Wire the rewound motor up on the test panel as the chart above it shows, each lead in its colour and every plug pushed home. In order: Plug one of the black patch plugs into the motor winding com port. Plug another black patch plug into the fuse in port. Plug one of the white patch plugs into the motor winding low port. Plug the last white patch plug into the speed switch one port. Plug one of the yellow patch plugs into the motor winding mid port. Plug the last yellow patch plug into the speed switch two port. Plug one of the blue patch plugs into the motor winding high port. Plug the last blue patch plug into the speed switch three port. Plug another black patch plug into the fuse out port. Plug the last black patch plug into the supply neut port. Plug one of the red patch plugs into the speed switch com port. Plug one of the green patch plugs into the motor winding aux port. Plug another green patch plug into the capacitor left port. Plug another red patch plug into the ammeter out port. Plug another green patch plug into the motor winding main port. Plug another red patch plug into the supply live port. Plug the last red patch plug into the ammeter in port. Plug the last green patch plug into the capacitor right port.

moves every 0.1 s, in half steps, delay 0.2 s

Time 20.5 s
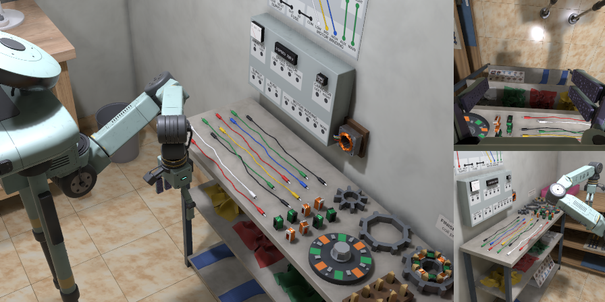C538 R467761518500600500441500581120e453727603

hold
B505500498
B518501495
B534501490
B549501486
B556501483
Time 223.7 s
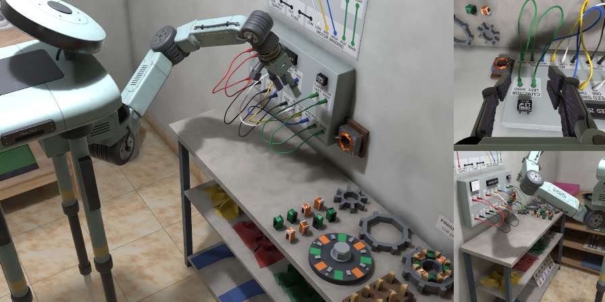C538 R540720602546586522446507584069e452708641

R433476496500500490540e450498518
R455486497501500494534
R472496500
R488500500500500500500
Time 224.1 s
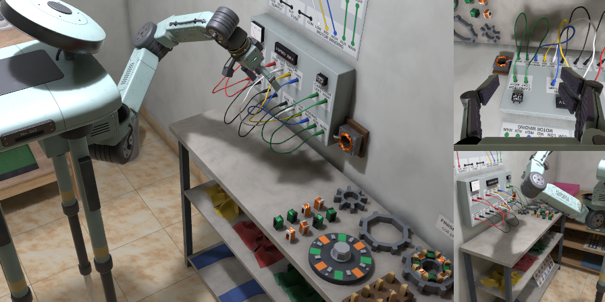C538 R526715601553582523447511584104e440708646

hold
hold
hold
hold
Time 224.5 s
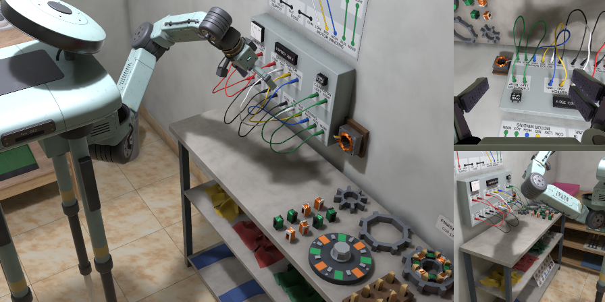C538 R524715601553581523447511584120e439708646

hold
hold
hold
hold
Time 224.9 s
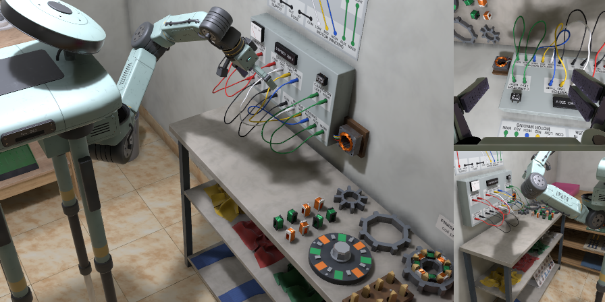C538 R524715601553582523447511584120e439708646

hold
hold
hold
hold
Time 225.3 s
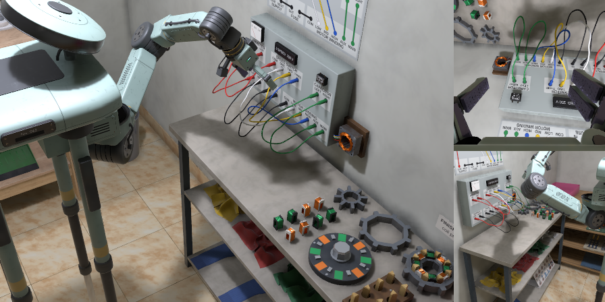C538 R524715601553582523447510584120e439708646

done
